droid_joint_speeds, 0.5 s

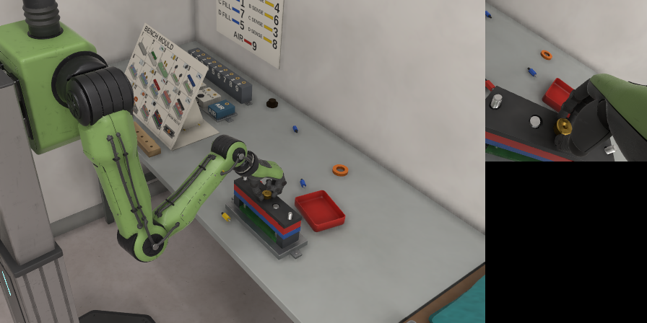R joints -2 12 120 -79 19, 469 -230 120, 7 -2 -100, 97 -24 7, 19, tips 14 31 124, 24 66 125, 6 65 125, -10 43 55. Torso joints 791. Base. Camera -323 -1056 1085, 52 61 -60, 77 -64 2

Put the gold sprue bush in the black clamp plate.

[0.00, 0.00, 0.00, 0.00, 0.00, 0.62, 0.000, -0.025, 0.002, 0.000, 0.017, 0.001, 0.000, 0.016, 0.001, 0.000, -0.005, 0.010, 0.000, 0.000, 0.000, 0.000]
